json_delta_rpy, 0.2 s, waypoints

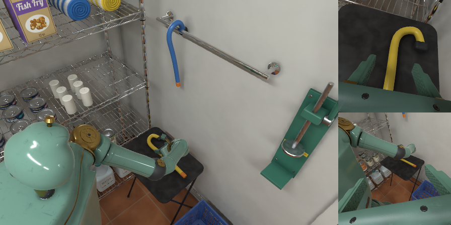R 359 -75 1151, -10 91 -40, 99 12 3, 110. L 325 602 660, -55 48 -68, 67 74 -1, 69. Camera 429 -278 1826, -5 71 -70, 100 8 1

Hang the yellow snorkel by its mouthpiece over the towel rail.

{"right": {"position": {"x": -0.1, "y": 0.2, "z": 0.1}}, "left": {"position": {"x": 0.0, "y": -0.6, "z": -24.8}, "rotation": {"roll": -0.3, "pitch": -0.8, "yaw": 0.0}}}
